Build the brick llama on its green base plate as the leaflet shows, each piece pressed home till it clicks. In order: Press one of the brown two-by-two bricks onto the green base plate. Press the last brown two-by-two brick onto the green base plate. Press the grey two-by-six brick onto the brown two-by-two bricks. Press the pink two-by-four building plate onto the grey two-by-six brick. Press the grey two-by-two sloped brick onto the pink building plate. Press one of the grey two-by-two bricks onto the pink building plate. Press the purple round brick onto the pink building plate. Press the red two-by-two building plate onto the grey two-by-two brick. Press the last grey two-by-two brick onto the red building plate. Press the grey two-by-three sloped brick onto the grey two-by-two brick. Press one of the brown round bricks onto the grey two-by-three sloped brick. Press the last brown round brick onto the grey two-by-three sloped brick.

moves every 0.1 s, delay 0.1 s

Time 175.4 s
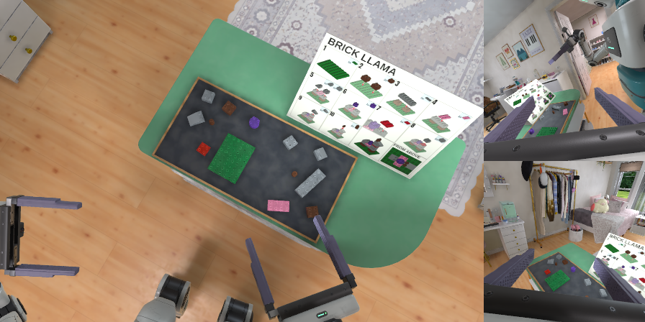C580 R520673246467533589595511531128e582710163 L416689240600507494493525404128e351737190

hold
B503500494
B511500481
B519500469
L502501502 B520499468
B512499480
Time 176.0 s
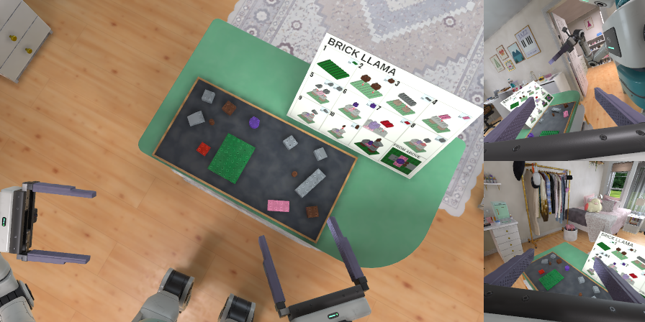C580 R528673247473533590596511524128e584710161 L424690248599507488486525404128e355737199

L499499498
hold
hold
hold
hold
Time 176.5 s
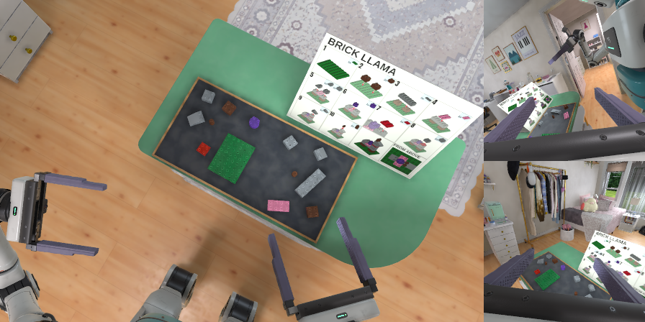C580 R531673247475533591597511522128e585710159 L427690250599507486484525405128e358737206

hold
hold
L501500502
L502501505501499500500
L503502509502497500500
L504502514502496500500
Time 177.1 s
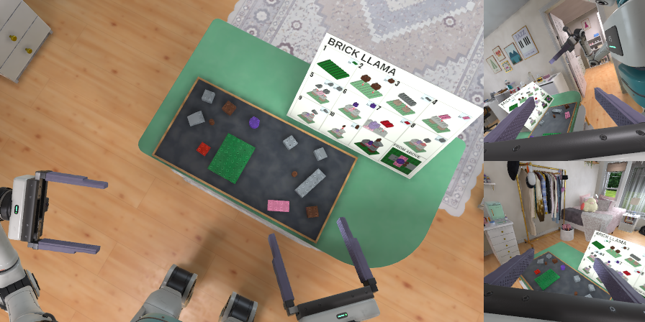C580 R531673247475533591597511522128e585710159 L427690251599508487486526405128e358737206

L505503519503495501500
L507505524504493501500
L508505528506491501500
L508506532507490502500
L508507537508490502500e507502510
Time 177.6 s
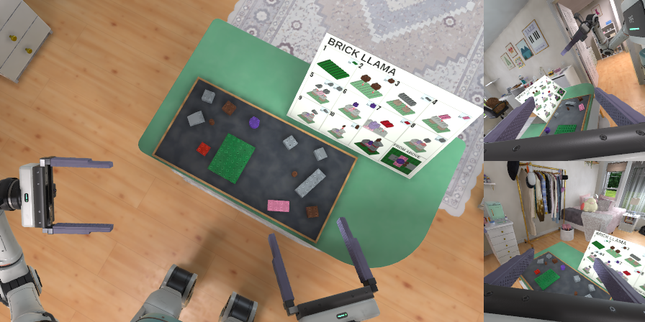C580 R531673247475533591597511522128e585710159 L431692264600510500497534406128e359737209

L509509541509489503500e508502511
L509509544510487504500e507501511
L507509547512486505500e507501511
L506509550514486507500e507500512
L505508552515485508500e507499513
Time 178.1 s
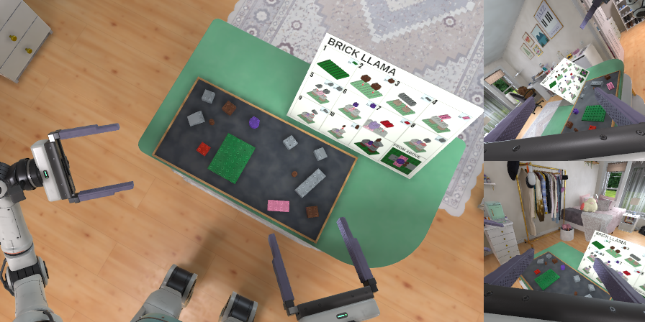C580 R531673247475533591597511522128e585710159 L436697288596514525514553416128e363737215

L504507554517484509500e508499513
L502505555520484511500e509499514
L500502555522484514500e509497516
L499498554523484515500
L499494552525485517500
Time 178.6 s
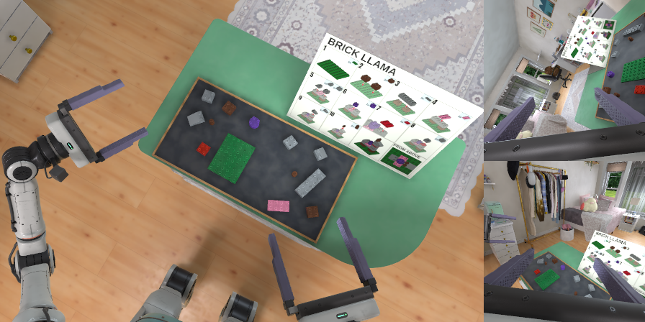C580 R531673247475533591597511522128e585710159 L438699318581518556519582447128e368736223

L498488549527485519500
L498481545529485521500
L500475540531486524500
L503468535533487526500
L508461528535488527500e511492517
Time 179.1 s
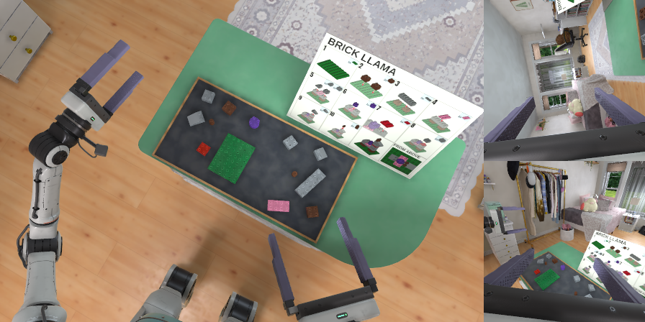C580 R531673247475533591597511522128e585710159 L438690343557506582489599501128e373733233

L513456520536489528500e510490517
L519452511538489530500e510490517
L526450501539490531500e511489517
L534450492539491532500e511488516
L541452484540492533500e511486516
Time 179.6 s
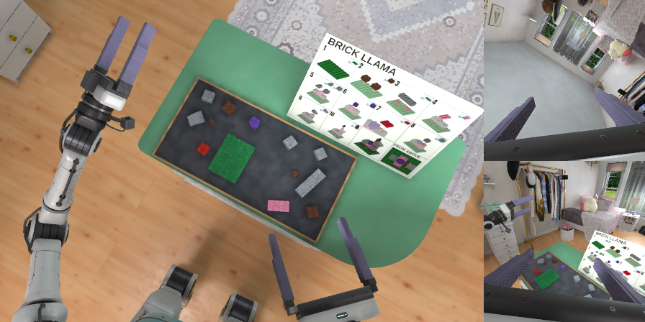C580 R531673247475533591597511522128e586710159 L448664350546472584436555553128e379727243

L548458476541493534500e510486515
L553465469542494534500e509486514
L558475463542495534500e508485514
L561487459542495534500
L562499458542496535500
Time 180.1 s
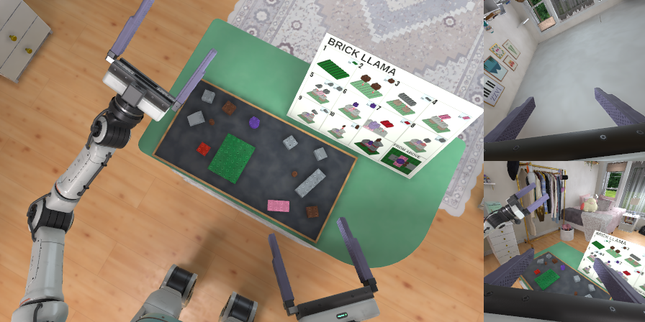C580 R531673247475533591597511522128e586710159 L477645333564448556424459550128e385719251

L561511458542498535500e506481512
L557523460540500534500e507482511
L553536465538501534500e506481510
L545543471537501533500e505479510
L537549477534502533500e505478510
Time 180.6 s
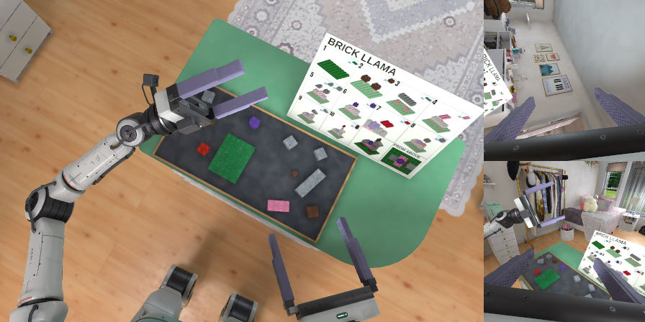C580 R531673247475533591597511522128e585710159 L509657311592469523471405489128e389709258

L529553485531502533500e504476510
L519554494527502532500e504474509
L509553502524501532500e502474507
L499550511521499531500
L491545518518497529500
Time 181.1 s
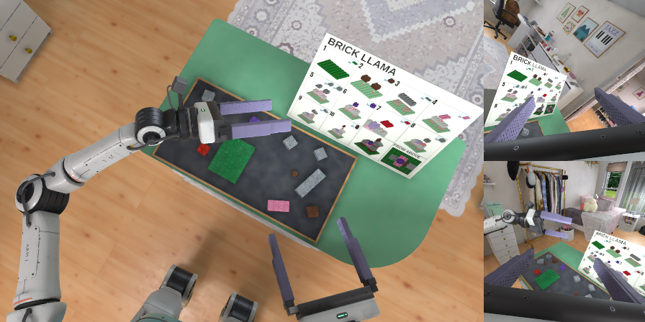C580 R531673247475533591597511522128e585710159 L521686307597520516525425439128e391696263

L483537524516495527500
L478530528514494524500e500473503
L474522530513493522500
L472516530512492520500
L472510529510492517500e501481500
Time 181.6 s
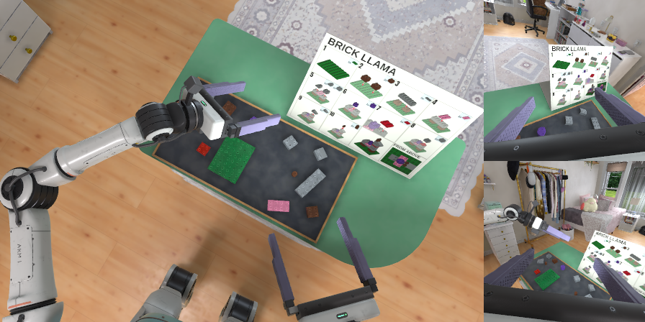C580 R531673247475533591597511522128e586710159 L509703322576554536559465428128e392682265

L472506527509492514500e500481500
L473502525508493512500e498485499
L476500521507494510500e500490500
L480498517506494508500e501490500
L485499513505495507500e500491499
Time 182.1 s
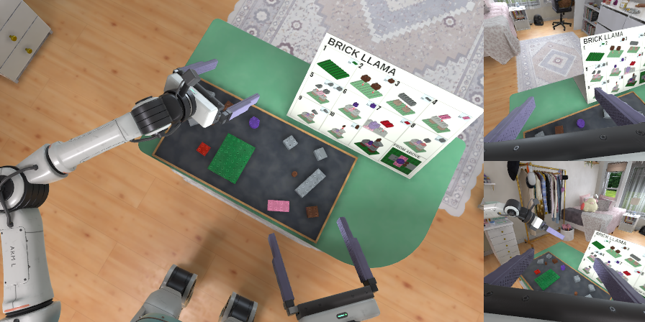C580 R531673247475533591597511522128e585710159 L495706335556562555574493433128e391674265

L489498510503497505500
L494498505502498502500
hold
hold
L500500500
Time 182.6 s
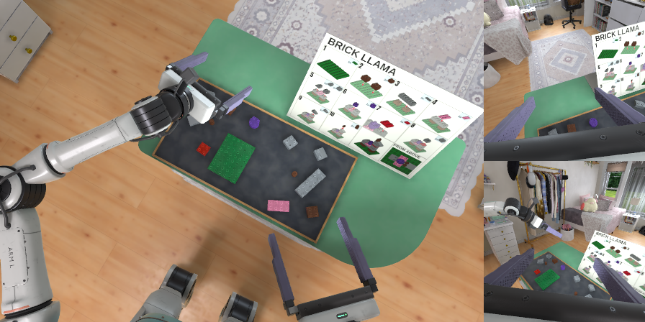C580 R531673247475533591597511522128e585710159 L491705339550563560577500437128e391671264

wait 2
R500503500 L500503500
R500507500e500507500 L500507500e501506500
R500512500e500513502 L500513500e501512500
R500517500e500517502 L500517500e501518500
R500521500e500521499 L501520500e501521500
R500525500e499524496 L500525500e500523500
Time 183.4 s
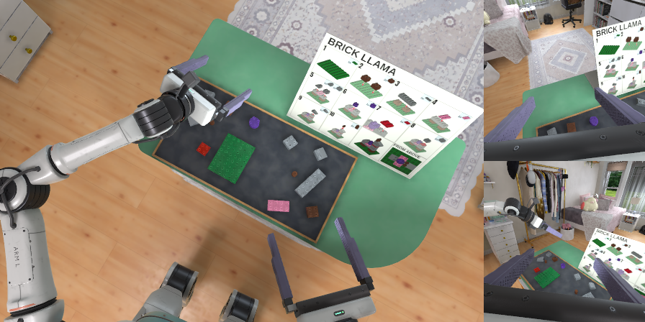C580 R531679247475533591597511522128e585716159 L491710339549563560577500437128e391676264

R500523500e499522497 L500524500e500521500
R500520500e500519499 L500520500e500519500
R500519500e500519500 L500519500e501519500
R500518500e500519501 L500518500e501519500
R500519500e500519500 L500519500e500519500
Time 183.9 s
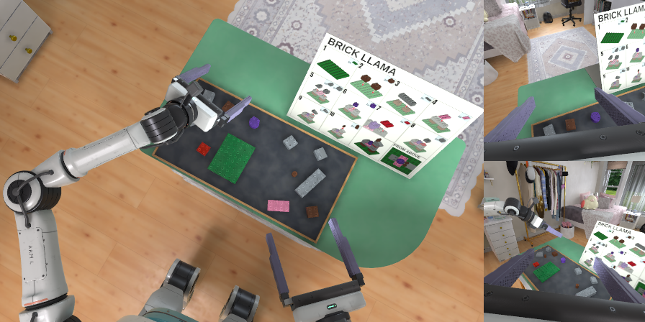C580 R531691247475533591597511522128e585728157 L491723339550563560577500437128e391688264

R500519500e500519500 L500519500e500519500
R501518500e500518501 L500518500e500518500
R500519500e500519500 L500519500e500519500
R500519500e500519500 L500519500e500519500
R500520500e500519500 L500520500e500519500
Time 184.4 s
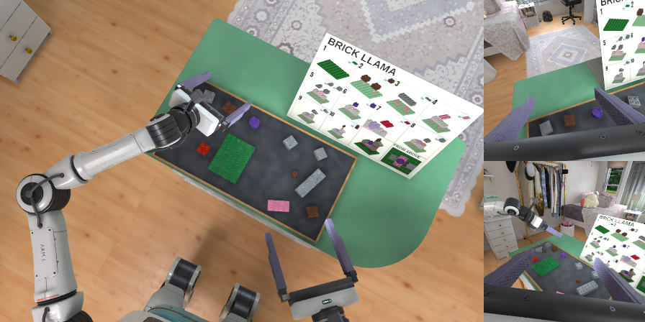C580 R531702247475533591597511522128e585738157 L491733339550563560577500437128e391698264

R500520500e500520500 L500520500e500520500
R500520500e500519500 L500520500e500520500
R500519500e500519501 L500519500e500520500
R500519500e500519501 L500519500e500520500
R500519500e500519501 L500519500e500519500
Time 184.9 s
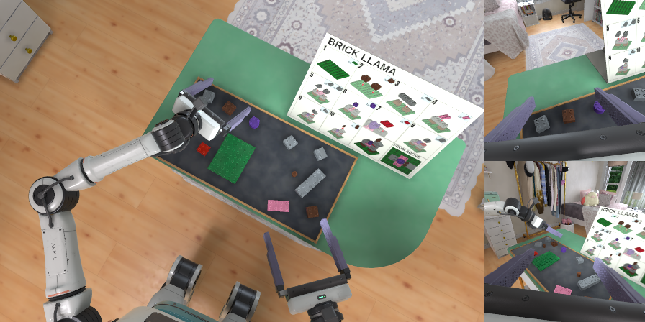C580 R531713247475533591597511522128e585749157 L491744339550563560577500437128e391709264

R500519500e500519500 L500520500e500520500
R500519500e500519501 L500519500e500519500
R500517500e501517503 L500516500e501518500
R500512500e501513505 L500512500e501516500
R500507500e500508503 L500507500e501509500
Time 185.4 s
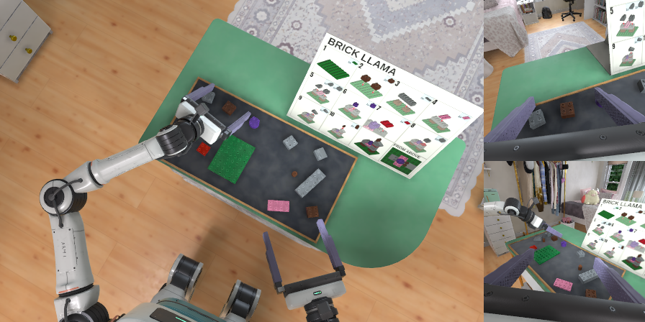C580 R531723247475533591597511522128e585760158 L491755339549563560577500437128e391720264

Le500502500
hold
hold
hold
L500508500500499501460
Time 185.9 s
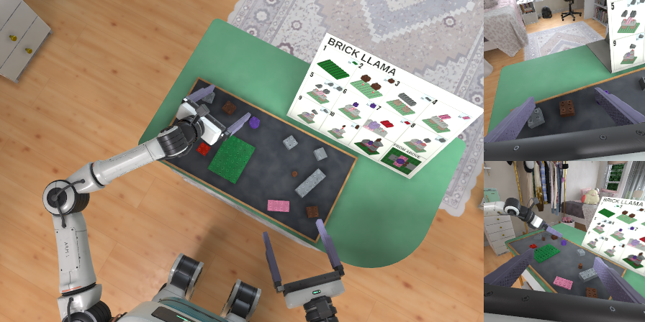C580 R531725247475533591597511522128e585762159 L491756339550563560577500437128e391722264

L501515500499498501460
L501517499499498500460
L500514500500499500500
L500513500499500500460
L501512499498500500460
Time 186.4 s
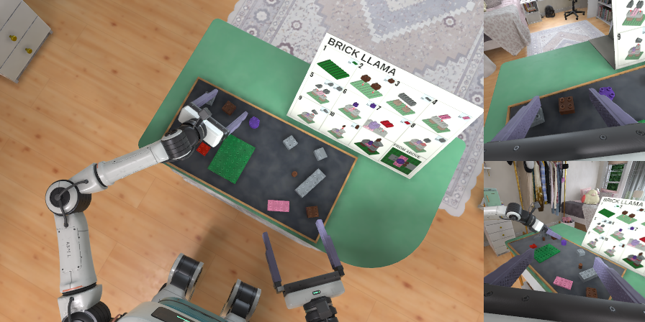C580 R531725246475533591597511522128e585762159 L491761339547562562579501439094e392724265

L501511499498500500460
L500510499497500500460
L498507500498500500460
L499500500499500499490
L500500499499500499490
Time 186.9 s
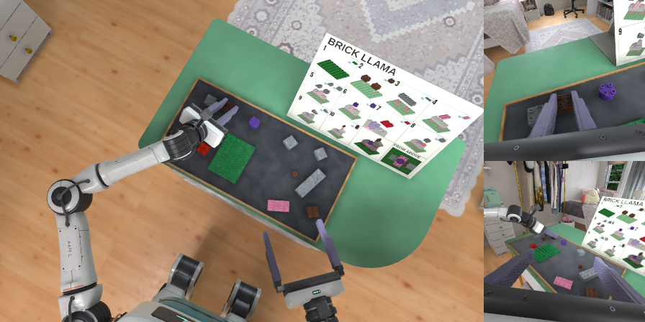C580 R531725247475533591597511522128e585762159 L491764339547563561579501438030e392725265

L500500500500500500490
L500499500
L500496499
L500492497
L500487489500499501500
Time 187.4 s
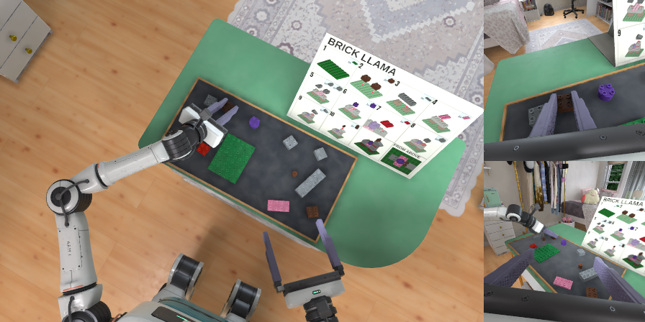C580 R531725247475533591597511522128e585762159 L491763339548563561579500438030e392725265

L499483479500498501500
L499484466500497500500
L498489457500496500500
L499494453500495500500
L499497452499495500500e498490498
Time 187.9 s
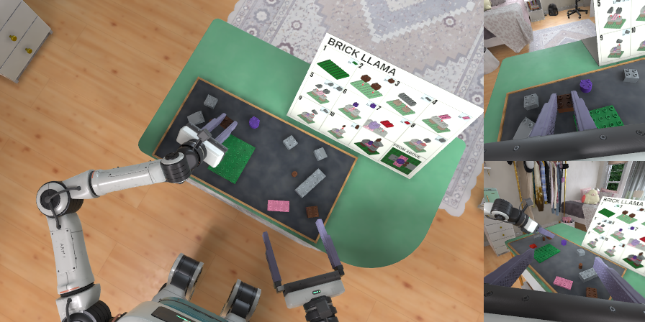C580 R531725247475533591597511523128e585762159 L490755322544563564582501443030e388721263

L499500451499495500500
L499504452499495501500
L499507459500496501500
L499507468500497500500
L500508479499498500500
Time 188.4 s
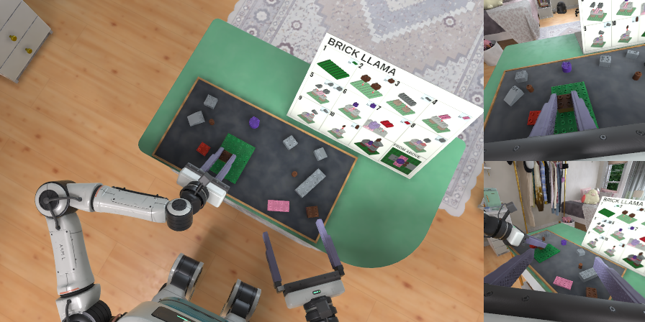C580 R531725247475533591597511522128e585762159 L489757297538563568587501450030e389718263

L500508489
hold
L500502499
hold
hold
L500503500
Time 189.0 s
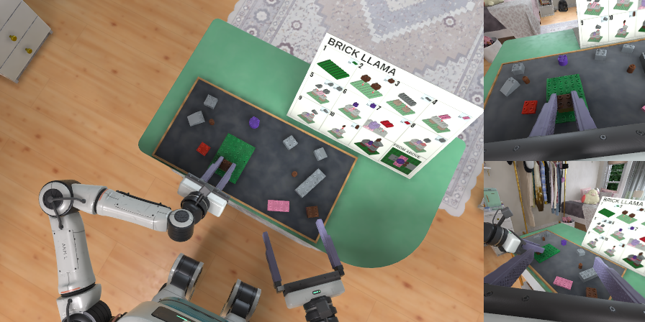C580 R531725247475533591597511522128e585762159 L489759293537564568587501451030e391719264

L501506500
L501507500
L500506500
L499507500
L499509500499499501500
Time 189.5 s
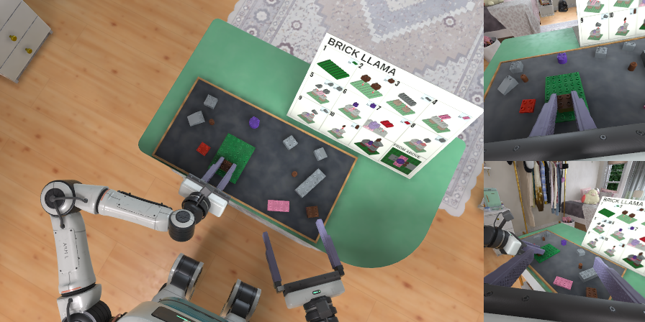C580 R531725247475533591597511522128e585762159 L489761293538563568587501451030e391720264

L499511500
L499513500497500502500
L499514500
hold
hold
L499506500498500500500e500497499
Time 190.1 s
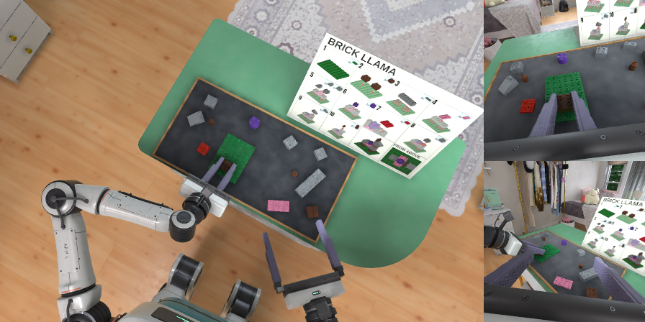C580 R531725246475533591597511522128e585762159 L489761293537563568587502451030e392720264

L499500500499500499500
L499499500
hold
L500500501
L500503501
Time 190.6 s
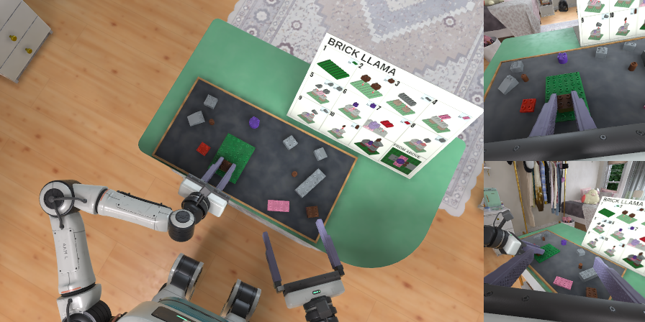C580 R531725247475533591597511522128e585762159 L489761293537563568587501451030e391719264

L500506500500500501500
L500508499499500501500
L499510499498500501500
L499511499497500501500
hold
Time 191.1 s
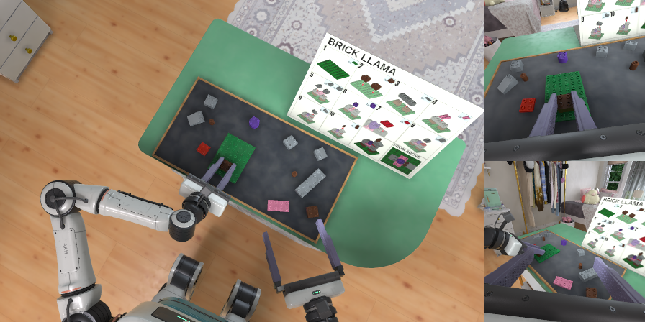C580 R531725247475533591597511522128e585762159 L489762293537563568587501451030e391720264

hold
L499505499499500501500
L500502500499500500511
L500501500
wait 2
L500500500500500500500
hold
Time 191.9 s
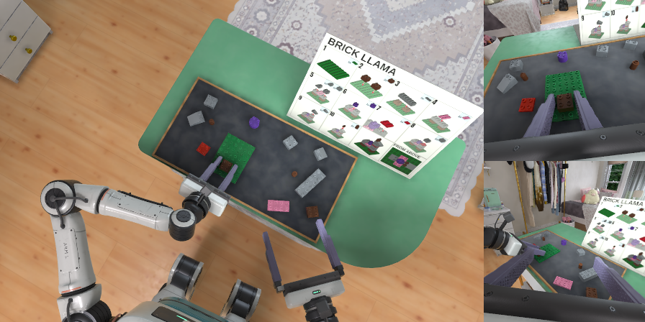C580 R531725247475533591597511522128e585762159 L489763293537564568587501451041e391720264

hold
R500496500 L500495500
R500491500 L501490499
R501482498499500499500 L507484496500503500500
R502475494497499498500 L516480492500507500505
R504470486494498496500 L527482486501512500500
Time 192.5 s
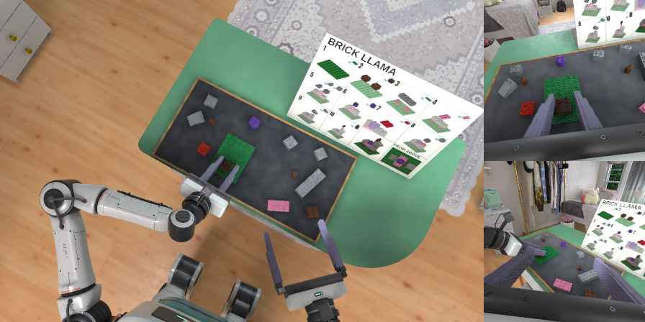C580 R531719246475535591597510523128e586758162 L491757292539564566586501449041e391718264

R507469477491498494500 L536486481501515499500e513492501
R508476471488497493500 L540491479501517499500
R509484470487497492500e509456492 L540494478501518499500
R508492474489497492500 L541497478501518498500
R507497478492497494500 L541497478501517498500
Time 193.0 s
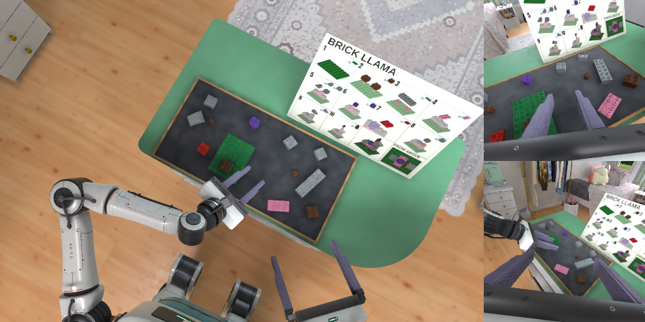C580 R536706231477556579596502527128e591731165 L514751280560562551564501423046e401716265

R504503486494498496500e506485480 L540499478500517498500
R503505492e506490477 L540500478500518498500
R501503496499500500500e502497490 L540501478501518498500
Re500499498 L540503479501518498500
L539504479500517498500
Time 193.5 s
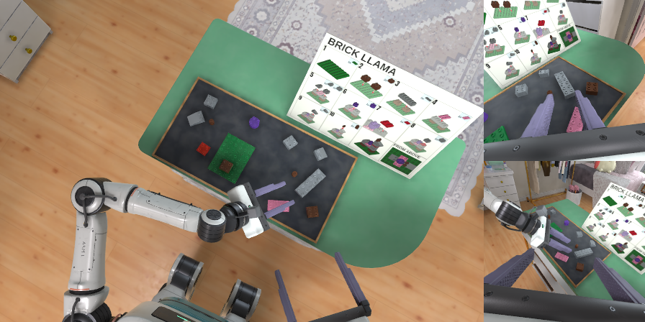C580 R537707227478562576596500528128e592727158 L534751269574560531538501408046e410718265

L538506479500517499500
L533507481500515499500
L526507485500512498500
L517508491500508498500e512504498
L509508495500504499500e506503499
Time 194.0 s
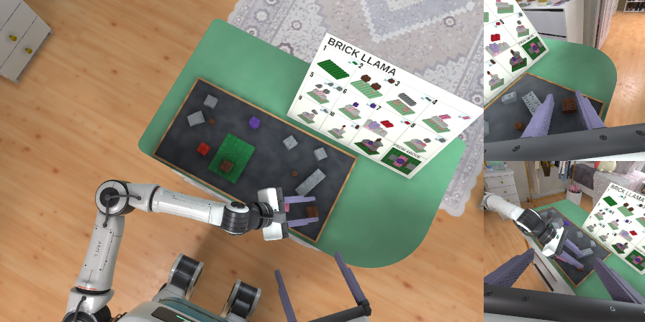C580 R537707227478561576596500528128e593727158 L552755259581558509512500401046e423723264

L503504498
hold
hold
L500500500
L501502500
L502508500500499500500
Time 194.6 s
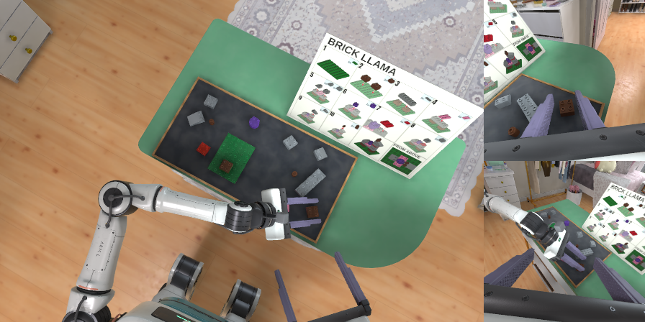C580 R537707227478561576596500528128e593727158 L553757258581558508510500400046e424724264

L503514500500498500500
L502515499500498500500
L501512499501499500460
L500508500501500500460
L500505500500500500460
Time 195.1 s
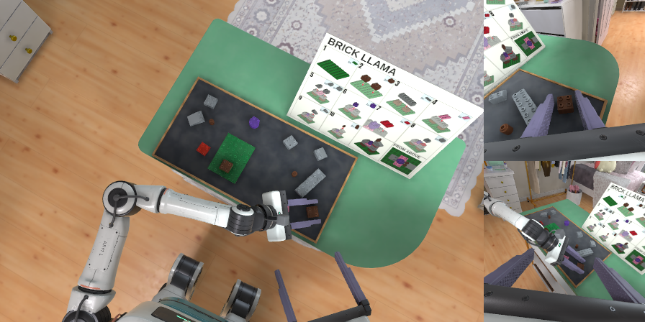C580 R537707227478561576596500528128e593727158 L554763258581557510512501401046e425727264

hold
L500501500500500500469
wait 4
L499495501
L498489502500499500500
L491480508500495500500
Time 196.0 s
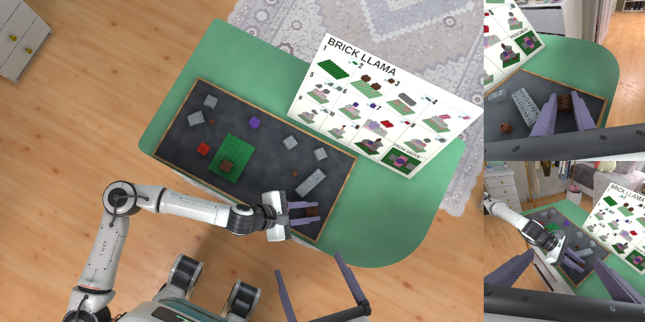C580 R537707227478561576596500528128e593727158 L554762258581557510512501401030e425727264

L481476516500491500500
L470478526500487500500e476485503
L463485532500483500500e475486502
L461490534500481500500
L460494534500481500500
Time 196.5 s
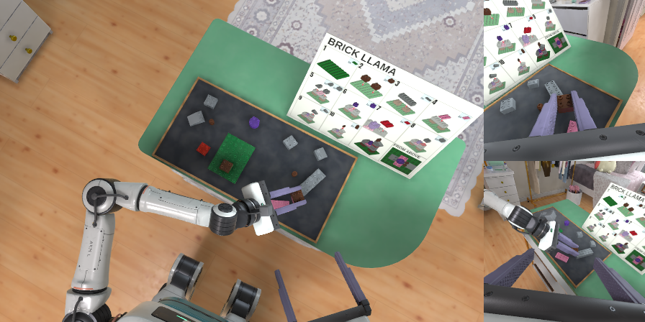C580 R537707227478561576596500528128e593727158 L540752270577557529535500406030e416720265

L460498535500481501500
L460500535500481501500
L460502534500481500500e482497499
L460504534500481500500e482498499
L460506534500481501500e486500499
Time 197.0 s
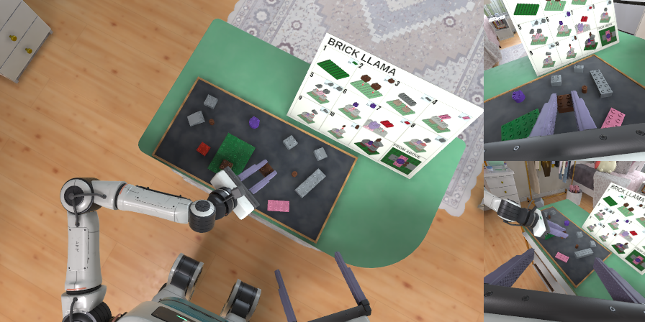C580 R537707227477561576596500528128e593727158 L517752290561557554566500425030e403719265

L461509533500481501500e488502499
L465510529500483500500
L471511524500486500500
L481511516500491501500
L490510509501495501500
